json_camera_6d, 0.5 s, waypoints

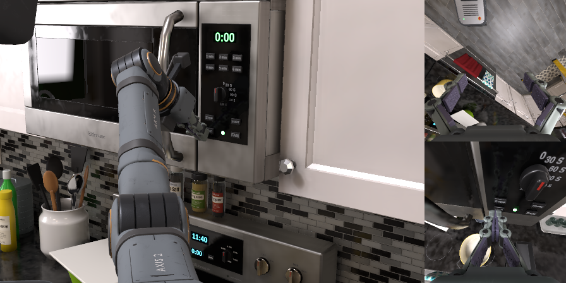R -24 -18 1092, 43 41 80, 85 11 -51, 0. L -611 130 650, -1 98 21, -99 1 -11, 106. Camera 1702, 1 -98 -21
{"right": {"position": [-0.024, -0.018, 1.092], "rotation": [0.300, -0.905, 0.301, 0.850, 0.111, -0.515], "gripper": 0.000}, "left": {"position": [-0.611, 0.130, 0.650], "rotation": [0.110, 0.205, -0.973, -0.994, 0.012, -0.110], "gripper": 0.106}}

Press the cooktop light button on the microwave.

{"right": {"position": [-0.019, -0.020, 1.096], "rotation": [0.301, -0.906, 0.297, 0.853, 0.116, -0.509], "gripper": 0.000}, "left": {"position": [-0.609, 0.129, 0.649], "rotation": [0.110, 0.206, -0.972, -0.994, 0.010, -0.110], "gripper": 0.106}}
